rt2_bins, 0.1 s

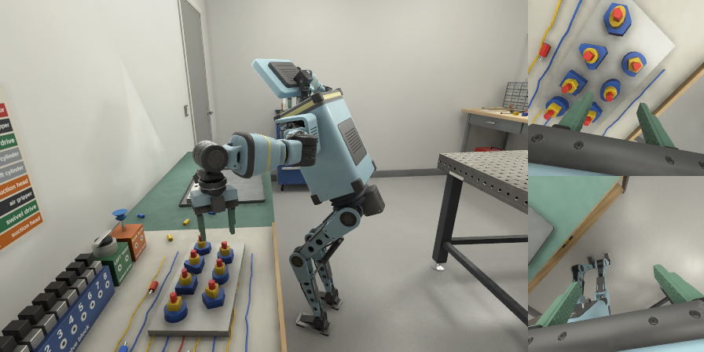R 307 -303 331, 0 0 -100, 0 -100 0, 110. L 25 829 142, 0 1 -100, -60 -80 0, 67. Base. Camera -424 1340 528, 48 -81 -33, -87 -49 -4

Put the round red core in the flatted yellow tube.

0 128 128 128 128 128 128 0 131 122 131 128 128 128 88 128 128 128
